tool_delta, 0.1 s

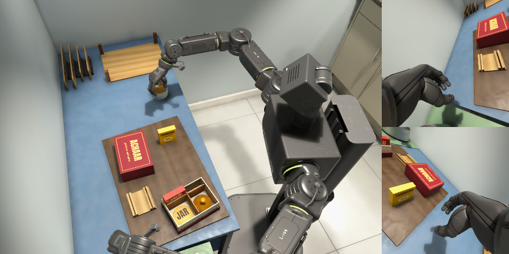R -139 978 956, 5 100 -8, -83 -1 -55, 36, tips 12 15 105, 20 63 106, 5 64 106, -9 34 55, -18 32 50. L -201 976 286, 4 100 8, 88 0 -47, 17, tips 13 -24 105, 20 -54 105, 5 -54 105, -8 -33 55, -18 -33 50. Base. Camera 1163, 0 79 61, 100 0 0

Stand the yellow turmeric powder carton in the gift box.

R491497498500499504501t500500500m500500500r500500499l500500500 L500500500500500500501t500500500i500500500m500500500r500500500l500500500 B500500500
